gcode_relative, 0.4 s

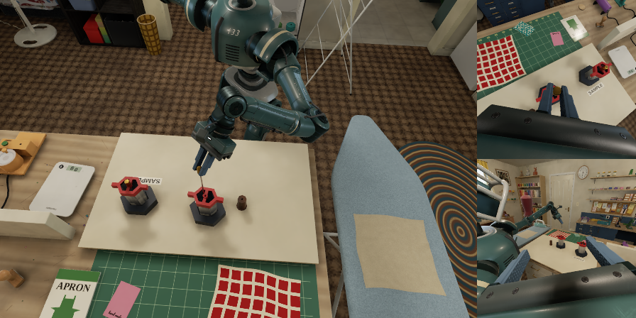R 288 -261 515, 27 96 -12, 94 -24 24, 110. L 536 410 338, 58 4 -82, 7 -100 0, 15. Base. Camera 716 764 980, -37 -40 -84, -76 65 2

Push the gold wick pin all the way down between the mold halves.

T2 G91 G1 X-1.8 Y0.6 Z-8.8 A-0.3 B0.4 C0.0 S7.5
